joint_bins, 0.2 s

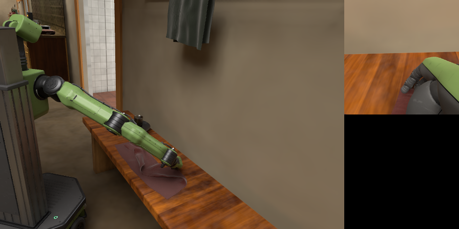R joints -43 70 36 51 135, 218 -699 30, 42 50 -76, 63 -76 -15, 40, tips 15 9 125, 15 84 125, 7 44 74, -10 40 66. Torso joints 352. Camera -913 -887 796, 92 15 -37, 19 -98 7

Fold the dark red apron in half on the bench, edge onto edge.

121 131 138 114 125 105 128 128 128 128 128 128 128 128 128 128 128 128 130
